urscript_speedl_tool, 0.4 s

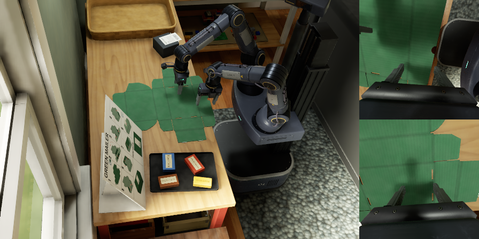R 79 1367 1399, -5 100 0, -19 -1 98, 73. L 224 1377 1304, -11 99 -2, 97 11 22, 80. Base. Camera 2152, 5 76 65, 100 -6 0

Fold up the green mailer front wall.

speedl(in_tool([-0.024, -0.042, 0.077, 0.01, -0.09, 0.00]), a=5) # right
rq_move(42) # right
speedl(in_tool([0.007, 0.014, 0.028, -0.01, -0.02, 0.07]), a=5) # left
rq_move(69) # left
set_base([0.000, 0.000, 0.000])
